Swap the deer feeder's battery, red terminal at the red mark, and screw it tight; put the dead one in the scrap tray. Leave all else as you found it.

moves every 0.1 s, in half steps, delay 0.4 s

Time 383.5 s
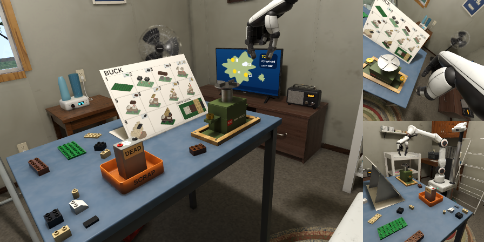C522 R572536480500600500435499576023t521536677i522598678m509562605r486557594l470556584e628504364

done
